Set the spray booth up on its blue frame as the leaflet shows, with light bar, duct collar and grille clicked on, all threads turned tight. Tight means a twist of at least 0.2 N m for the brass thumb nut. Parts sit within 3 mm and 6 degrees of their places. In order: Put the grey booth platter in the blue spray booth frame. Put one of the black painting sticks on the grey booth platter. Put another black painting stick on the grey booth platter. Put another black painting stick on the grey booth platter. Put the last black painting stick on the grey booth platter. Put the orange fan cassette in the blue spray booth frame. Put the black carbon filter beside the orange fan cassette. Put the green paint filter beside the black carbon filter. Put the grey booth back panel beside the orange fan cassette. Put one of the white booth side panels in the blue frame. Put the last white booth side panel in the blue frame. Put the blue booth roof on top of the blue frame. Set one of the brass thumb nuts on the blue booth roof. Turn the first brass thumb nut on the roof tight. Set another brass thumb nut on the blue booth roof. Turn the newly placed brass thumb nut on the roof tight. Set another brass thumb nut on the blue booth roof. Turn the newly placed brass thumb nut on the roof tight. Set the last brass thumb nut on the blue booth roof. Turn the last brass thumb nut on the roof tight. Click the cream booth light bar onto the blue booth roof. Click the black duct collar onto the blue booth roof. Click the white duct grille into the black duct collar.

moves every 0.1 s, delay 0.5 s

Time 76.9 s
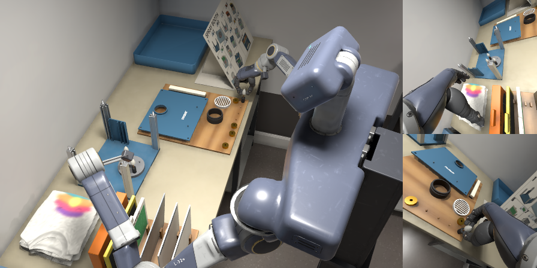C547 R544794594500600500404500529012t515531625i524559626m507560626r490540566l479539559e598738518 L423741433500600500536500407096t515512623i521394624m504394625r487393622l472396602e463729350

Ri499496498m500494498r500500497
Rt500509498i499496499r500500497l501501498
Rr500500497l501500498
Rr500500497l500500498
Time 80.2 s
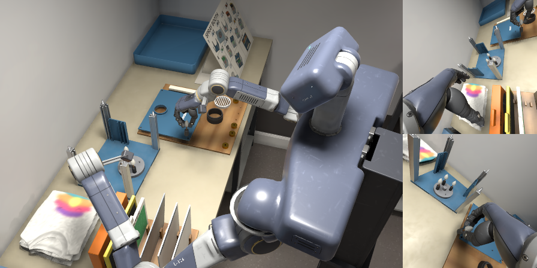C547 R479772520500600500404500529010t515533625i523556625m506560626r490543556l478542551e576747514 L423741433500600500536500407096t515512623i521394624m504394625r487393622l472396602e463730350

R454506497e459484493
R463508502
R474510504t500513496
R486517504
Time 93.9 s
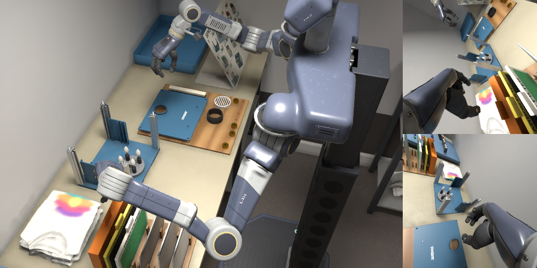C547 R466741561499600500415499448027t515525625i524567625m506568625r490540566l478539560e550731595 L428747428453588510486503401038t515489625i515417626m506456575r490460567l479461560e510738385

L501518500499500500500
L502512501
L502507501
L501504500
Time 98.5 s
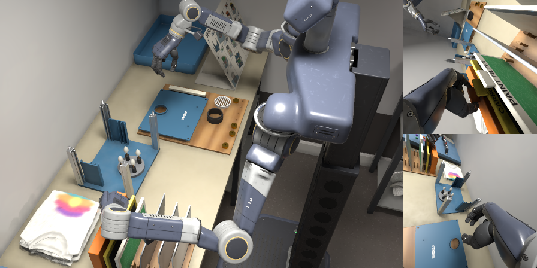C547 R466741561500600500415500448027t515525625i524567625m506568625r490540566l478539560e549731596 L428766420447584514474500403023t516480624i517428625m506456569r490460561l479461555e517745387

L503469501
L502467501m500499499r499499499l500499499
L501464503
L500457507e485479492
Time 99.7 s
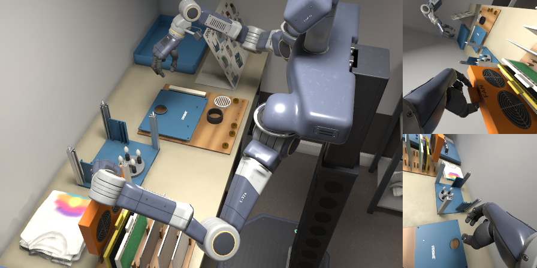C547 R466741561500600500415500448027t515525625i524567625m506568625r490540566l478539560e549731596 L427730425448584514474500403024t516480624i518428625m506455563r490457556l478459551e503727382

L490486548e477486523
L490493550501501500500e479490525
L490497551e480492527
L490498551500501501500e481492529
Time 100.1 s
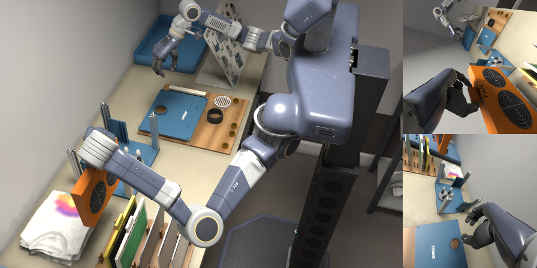C547 R466741561500600500415500448027t515525625i524567625m506568625r490540566l478539560e549731596 L424711438448584515473500404024t516480624i518428625m506455563r490457556l478459551e492715386

L490497550t503471492l500499500e482491531
L489498550500501501500e483489533
L489500550e485489534
L490503549500501501500e487492536
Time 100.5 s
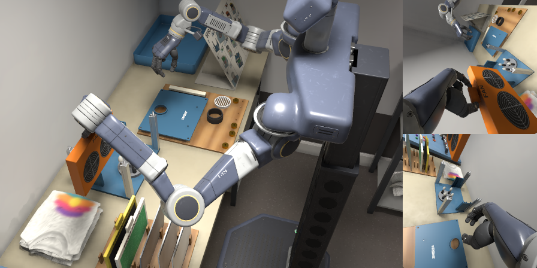C547 R466741562500600500415500448027t515525625i524567625m506568625r490540566l478539560e549731596 L418707460449584516472501404024t516480624i518428625m506455563r490457556l478459551e483709397

L491511546e490498535
L492522542501501501500e493504531
L493530536e496509526
L494534528500501501500e499513521
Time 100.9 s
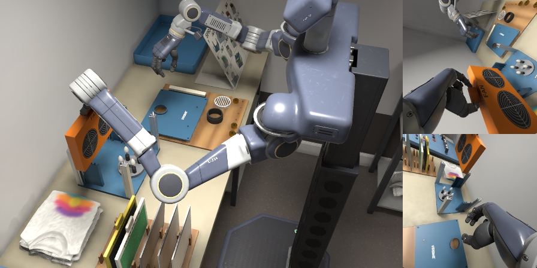C547 R466741562500600500415500448027t515525625i524567625m506568625r490540566l478539560e549731596 L413707483448584516470500405024t517480624i518428625m506455563r490457556l478458551e475705411

L497534518e501515514
L500531507e502516506
R502499499 L501524500501500500500e503514501
L502515498
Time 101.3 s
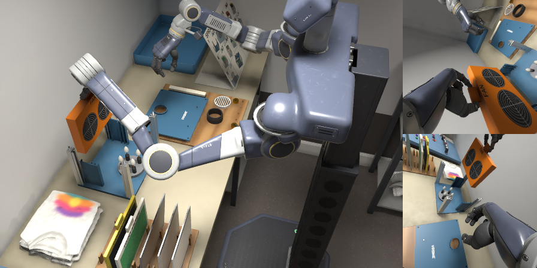C547 R466741562500600500415500448027t515525625i524567625m506568625r490540566l478539560e550731596 L408715503448584517469500405024t517480624i518428625m506455563r490457556l478458551e472706424

L502508499
L502505499
hold
hold
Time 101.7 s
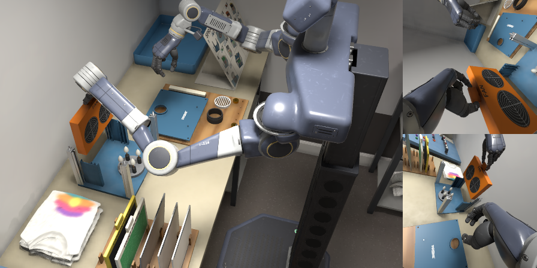C547 R466741562500600500415500448027t515525625i524567625m506568625r490540566l478539560e550731596 L406730511448584517468500405024t517480624i517428625m506455563r490457556l478458551e473713427

L502498499
hold
hold
hold
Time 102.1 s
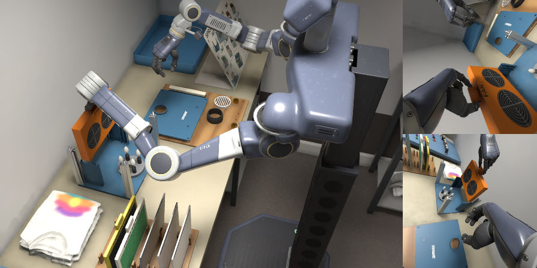C547 R466741562500600500415500448027t515525625i524567625m506568625r490540566l478539560e550731596 L407734510448584518468501405024t517480624i517428625m506455563r490457556l478458551e474715427

hold
hold
hold
L502497498
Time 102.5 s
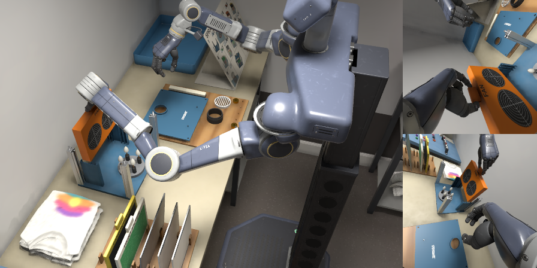C547 R466741562500600500415500448027t515525625i524567625m506568625r490540566l478539560e550731596 L407734510448584518468500405024t517480624i517428625m506455563r490457556l478458551e474715427

hold
hold
hold
hold
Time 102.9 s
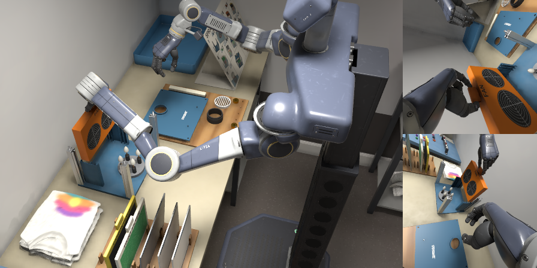C547 R466741562500600500415500448027t515525625i524567625m506568625r490540566l478539560e550731596 L407734510448584518468500405024t517480624i517428625m506455563r490457556l478458551e474715427

hold
hold
hold
hold
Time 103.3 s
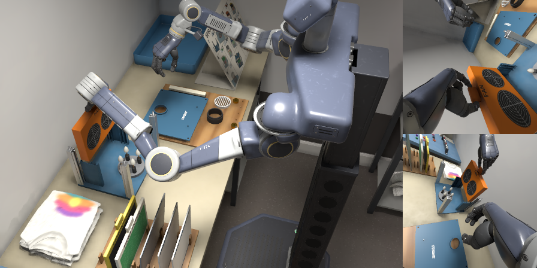C547 R466741562500600500415500448027t515525625i524567625m506568625r490540566l478539560e550731596 L407734510448584518468500405024t517480624i517428625m506455563r490457556l478458551e474715427

hold
hold
hold
hold
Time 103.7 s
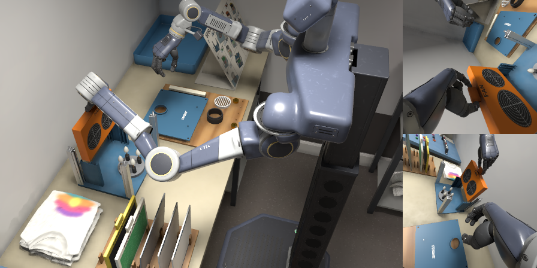C547 R466741562500600500415500448027t515525625i524567625m506568625r490540566l478539560e550731596 L407734510448584518468500405024t517480624i517428625m506455563r490457556l478458551e474715427

L502499499
L501500500
L501500500
L501500500
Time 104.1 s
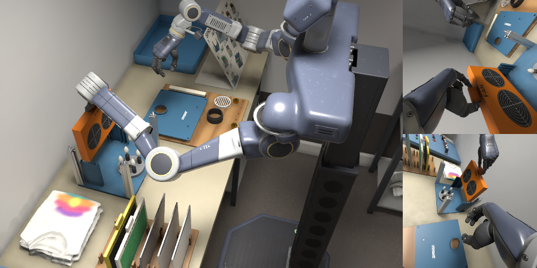C547 R466741562500600500415500448027t515525625i524567625m506568625r490540566l478539560e550731596 L407734510448584518468500405024t517480624i517428625m506455563r490457556l478458551e474715427

L501501499
L501501499
L501500499
L501499500
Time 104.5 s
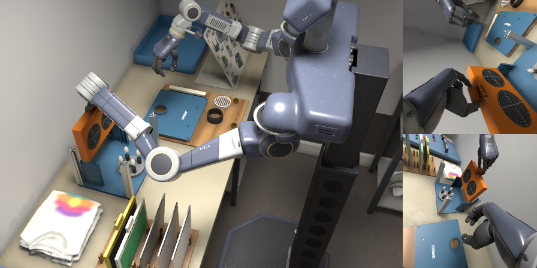C547 R466741562500600500415500448027t515525625i524567625m506568625r490540566l478539560e550731596 L406735510448584518468500405024t517480624i517428625m506455563r490457556l478458551e474715427

L501499500
L502499499
L502501499
L502502499
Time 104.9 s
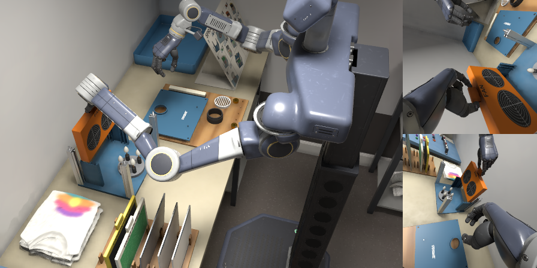C547 R466741562500600500415500448027t515525625i524567625m506568625r490540566l478539560e550731596 L406736510448584518468500405024t517480624i517428625m506455563r490457556l478458551e474716427

L502503499
L502503499
L501503499
L501503499
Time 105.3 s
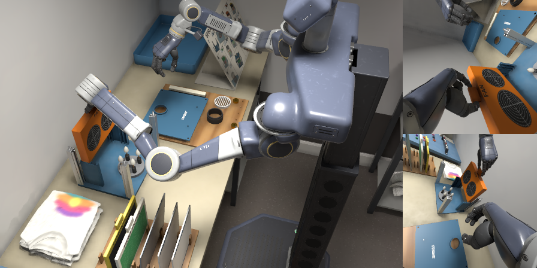C547 R466741562500600500415500448027t515525625i524567625m506568625r490540566l478539560e550731596 L406736511448584518468500405024t517480624i517428625m506455563r490457556l478458551e474716428

L502503499
L502503499
L502502499
hold
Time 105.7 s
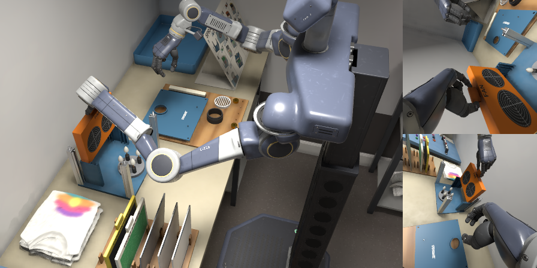C547 R466741562500600500415500448027t515525625i524567625m506568625r490540566l478539560e550731596 L406739511448584518468500405024t517480624i517428625m506455563r490457556l478458551e475717428

hold
hold
hold
hold
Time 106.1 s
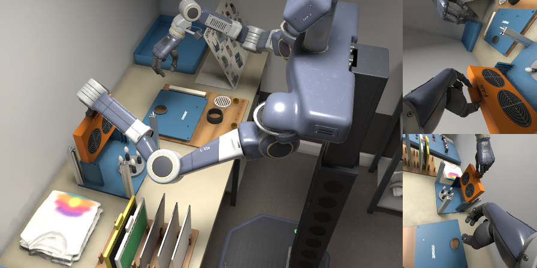C547 R466741562500600500415500448027t515525625i524567625m506568625r490540566l478539560e550731596 L406741511448584518468500405024t517480624i517428625m506455563r490457556l478458551e475718428

L502504499
L502512499
L502520499
L501525499
L501528499e504511502
L502527500e504510502
